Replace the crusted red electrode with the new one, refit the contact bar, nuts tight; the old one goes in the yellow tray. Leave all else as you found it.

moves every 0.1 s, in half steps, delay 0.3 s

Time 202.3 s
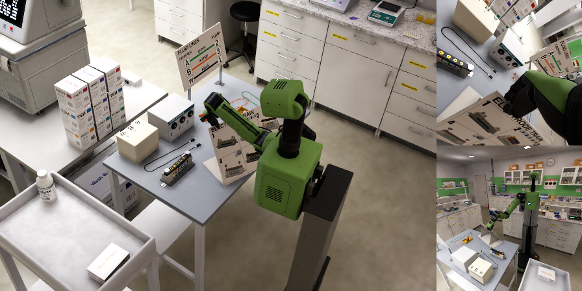C542 R508859671542591505445521581000t515538624i524550625m506553625r490540560e561837617

R468498453495490507500r500501498
R467498455495492507500
R467498455495492507500
R465500454492492508500m500492496r500501499
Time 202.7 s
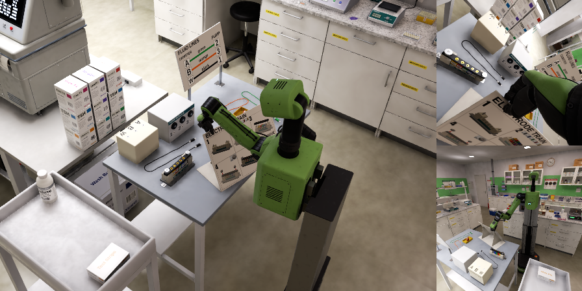C542 R502859662538592505438521576000t515538624i524550625m506552625r490541558e559839613

R465500454492492508500
R467498455494492508500
R467498455492494508500
R467498455492494508500
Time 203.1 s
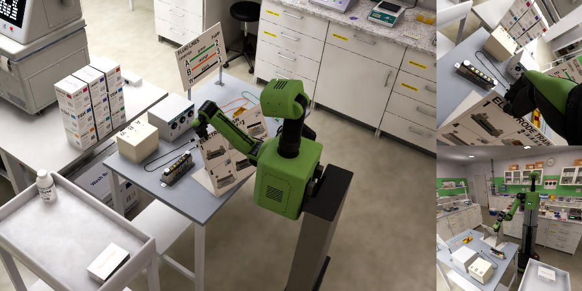C542 R495859652533594503433521571000t515538624i524550625m506552625r490543556e555842608

R467498455492494508500
R470500459493494506500
R475498467493496506500i497490496m499493496
R483498479
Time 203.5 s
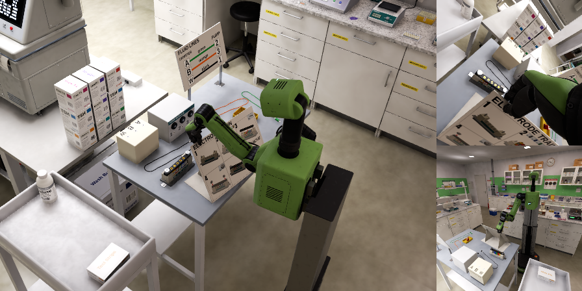C542 R488859643528596500428521566000t515538624i524550625m506552625r490543556e551844602

hold
hold
hold
R499498497t501508497i498495498m500497498
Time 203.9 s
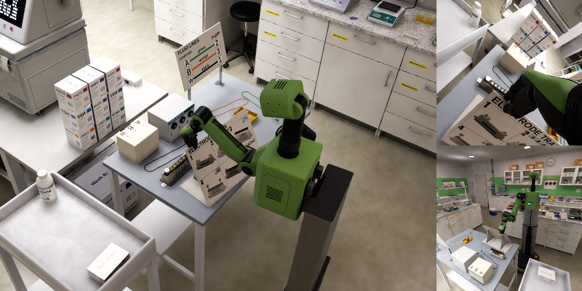C542 R484859637525597497426521563000t515538624i525550626m506552625r490543556e547844598

Rt499500500i499500500m500499500
Rt500499500i500502500m500501500
R499496497t500497500i500503500m500503500
R501486498t500497500i500504500m500504500
R501474498t500492500i500511500m500509500r500499502
R500462500t500485500i500518499m500517500r500499505
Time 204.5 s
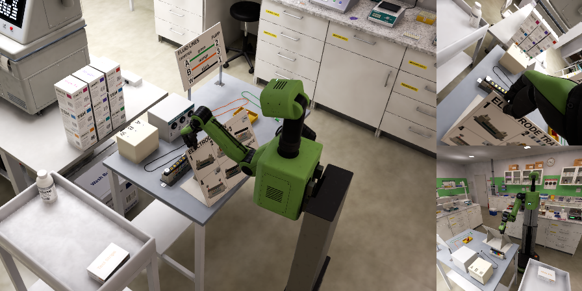C542 R484859637525597497426521563002t515536624i525552626m506553625r490543556e547844598

R500454500t500481500i500524499m500520500r500499505
R500458500t500488500i499516499r500499505
R500466500i499507500r500499505
R500482500500498500500r500499505
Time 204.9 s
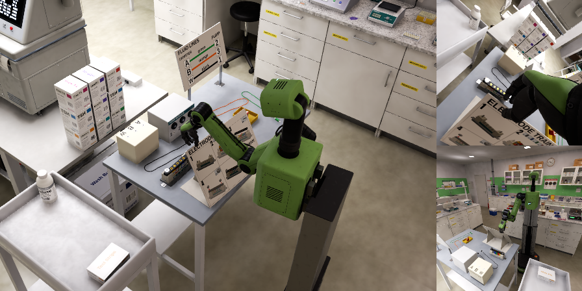C542 R484852637525597497426521564026t515525624i525567625m506567625r490542559e545843599

Rm500501500
R500500500500500500500
hold
hold
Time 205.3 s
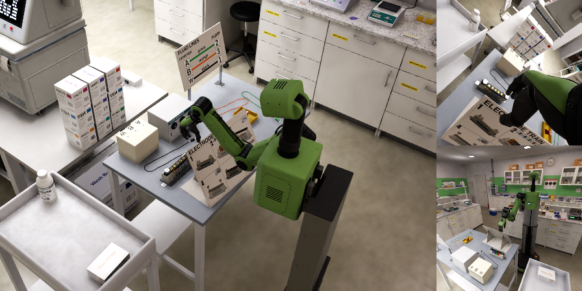C542 R484846637525597498425521563046t515516624i524578625m506577625r490540565e542840601

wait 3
R501488498503500503500
R501476498506498507500
R503468497509498510500
R506462496512498514500
R516458487518502525500
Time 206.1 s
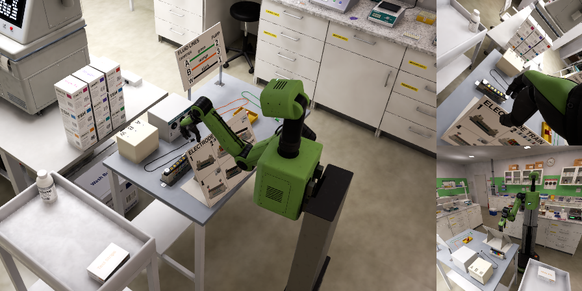C542 R484845637524597498425520563047t515516624i524578625m506578625r490540566e542840601

R530456476523506538500
R552460459524506545500
R565464450523504543500
R557476455514500528500
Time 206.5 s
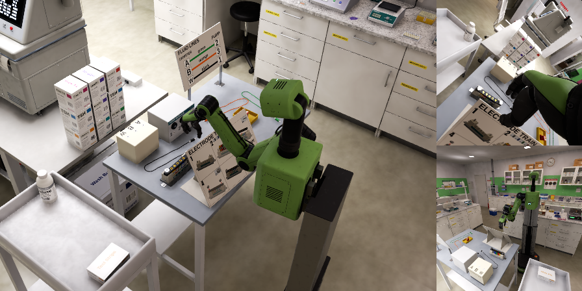C542 R486836635508599510424499565047t515516624i524578625m506578625r490540566e549844601

R538486468508498512500
R515496485
R502500494500500500500
hold
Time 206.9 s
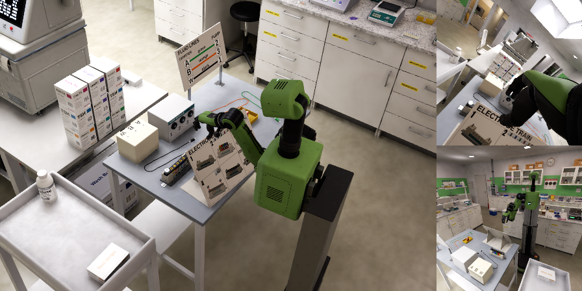C542 R496830627483596523429472564047t515516624i524578625m506578625r490540566e564850598

hold
hold
hold
hold
